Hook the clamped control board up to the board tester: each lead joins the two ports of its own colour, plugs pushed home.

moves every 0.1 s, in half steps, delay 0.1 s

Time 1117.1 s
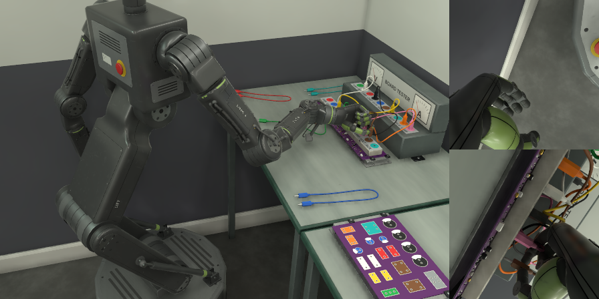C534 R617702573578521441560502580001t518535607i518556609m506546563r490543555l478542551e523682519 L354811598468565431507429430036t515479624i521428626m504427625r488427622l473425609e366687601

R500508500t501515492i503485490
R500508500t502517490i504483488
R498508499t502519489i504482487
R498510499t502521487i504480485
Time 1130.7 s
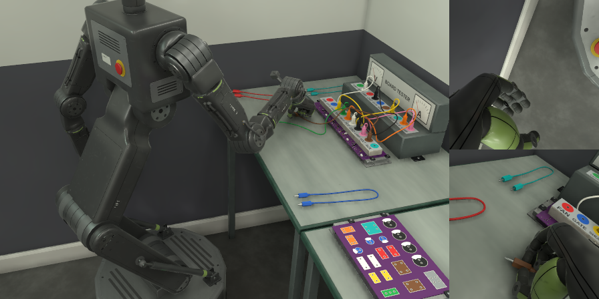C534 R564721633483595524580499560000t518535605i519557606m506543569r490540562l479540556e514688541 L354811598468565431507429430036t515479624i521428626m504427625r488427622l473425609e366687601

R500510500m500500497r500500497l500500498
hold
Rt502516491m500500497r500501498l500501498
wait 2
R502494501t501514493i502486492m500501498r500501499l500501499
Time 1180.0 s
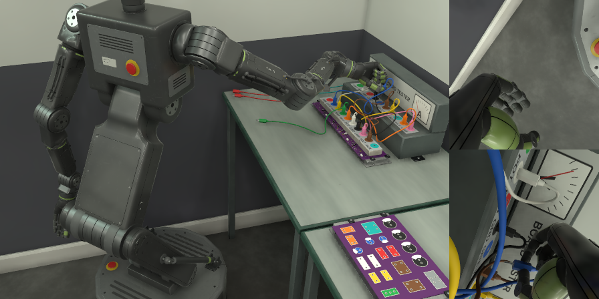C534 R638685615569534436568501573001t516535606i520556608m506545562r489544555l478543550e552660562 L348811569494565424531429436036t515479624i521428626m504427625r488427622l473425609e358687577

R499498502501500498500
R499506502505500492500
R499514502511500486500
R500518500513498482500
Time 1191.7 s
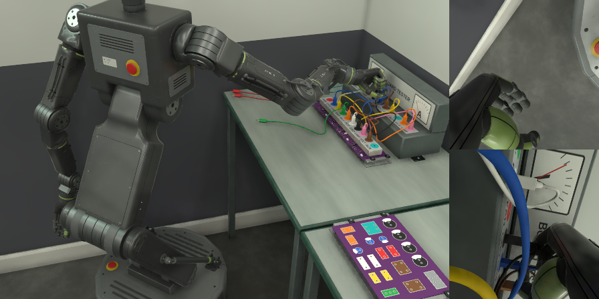C534 R638691615569547445568483571000t517537607i519551607m507545564r490543557l478541552e551663558 L348811569494565424531429436036t515479624i521428626m504427625r488427622l473425609e358687577

Rt500490501i498515501m500499509r500498508l501498506
Rt500489502i498515502r500498506
Rt500494501i499507501m500500505r500499504l501499503
Rt500499499l500500502
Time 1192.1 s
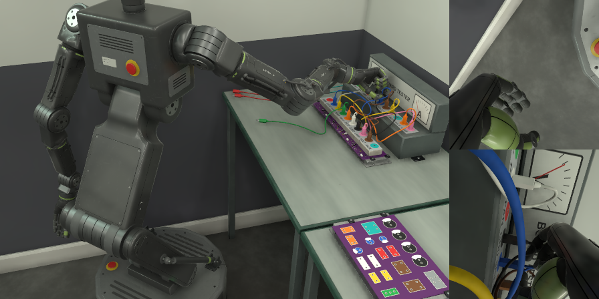C534 R638691615569547445568482571012t517528608i517566608m507543573r490540564l479539558e551663558 L348811569494565424531429436036t515479624i521428626m504427625r488427622l473425609e358687577

Ri500499500r500500501
hold
Rm499500500
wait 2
R495488504m500501500
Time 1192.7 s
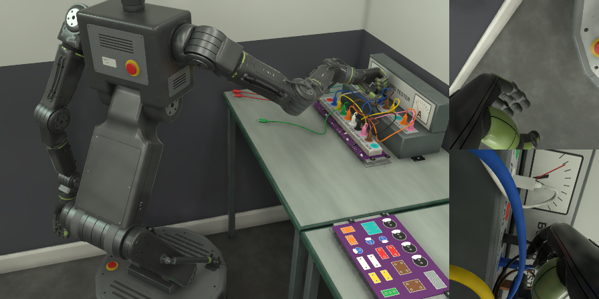C534 R638691615569547445569483571012t517528606i517566608m506543574r490540566l478539560e551663558 L348811569494565424531429436036t515479624i521428626m504427625r488427622l473425609e358687576

R489468510
R483450515502500501500
R474440519
R450444516503498507500
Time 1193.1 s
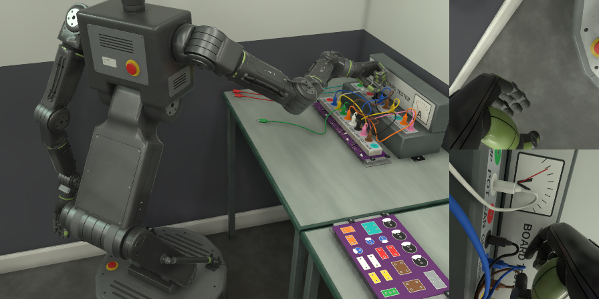C534 R635682618569548445568482571012t517528606i517566608m506544574r490540566l478539560e552661558 L348811569494565424531429436036t515479624i521428626m504427625r488427622l473425609e358687576

R423456510506494516500
R404470503509490523500
R395478497512488526500
R392484495511488528500e501502461
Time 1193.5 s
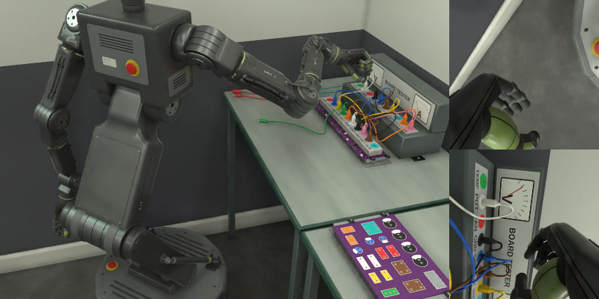C534 R616676619565561454565488575012t517528606i517566608m506544574r490540566l478539560e552662550 L348811569494565424531429436036t515479624i521428626m504427625r488427622l473425609e358687577

R390486494510488530500
R391488500511488531500
R392492505511488531500
R398500523511488531500
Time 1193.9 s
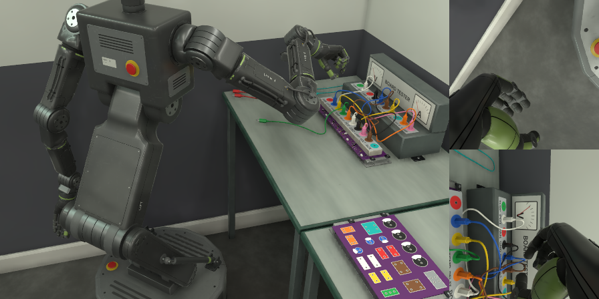C534 R592674619554577465559495580012t517528606i517566608m506544574r490540566l478539560e551664545 L348811569494565424531429436036t515479624i521428626m504427625r488427622l473425609e358687576

R407508545511488531500
R414514561511488531500
R415516567511486531500
R418516566511486528500
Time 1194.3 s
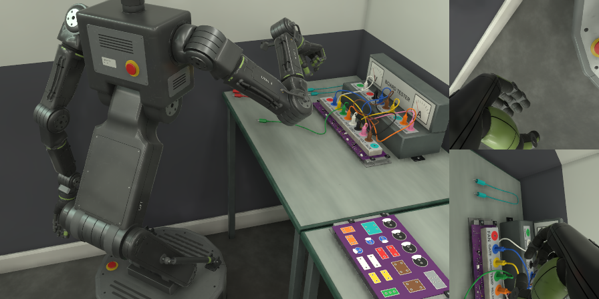C534 R572677630538589477552500586012t517528606i517566608m506544574r490540566l478539560e547669554 L348811569494565424531429436036t515479624i521428626m504427625r488427622l473425609e358687576

R418516566511488528500
R418518566512488529500
R419522565511488531500
R423534562511486531500
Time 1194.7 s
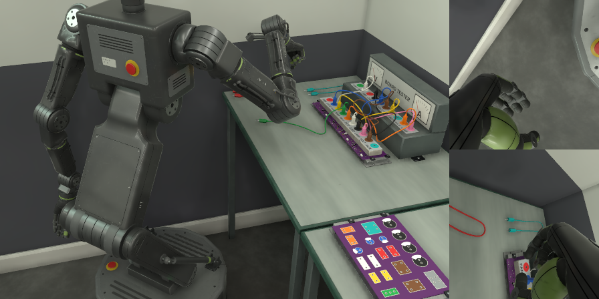C534 R553681645520597487543503590012t517528606i517566608m506544574r490540566l478539560e540674566 L348811569494565424531429436036t515479624i521428626m504427625r488427622l473425609e358687576

R430548558512486529500
R432560554512488529500
R435564554511488528500
R436566552512486526500
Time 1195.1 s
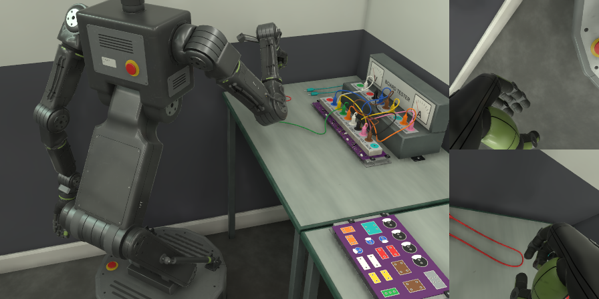C534 R539691656501600495534504594012t517528606i517566608m506544574r490540566l478539560e533679569 L348811569494565424531429436036t515479624i521428626m504427625r488427622l473425609e358687576

R437564550513486527500
R439562547512488526500
R447554542511490524500
R460546534509492520500
